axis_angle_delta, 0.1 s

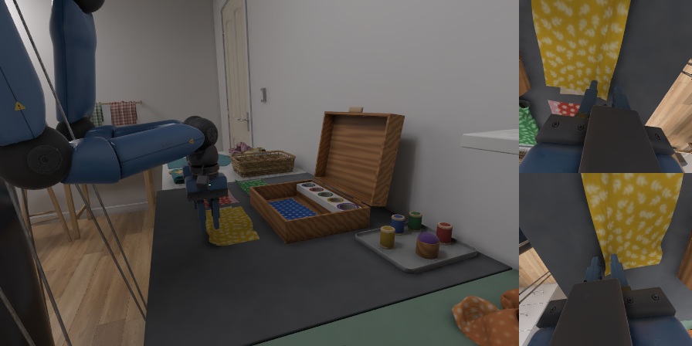R 356 45 42, 0 0 -100, 99 17 0, 21. L 330 207 42, 0 0 -100, -99 -17 0, 30. Base. Camera 398 -643 332, 12 96 -24, 99 -14 -4

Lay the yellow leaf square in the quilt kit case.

right position: 0.0 0.0 -0.3
left position: 0.0 0.0 -0.3; rotation: -0.47 0.86 0.23 0.1
base: 0.0 0.0 0.0
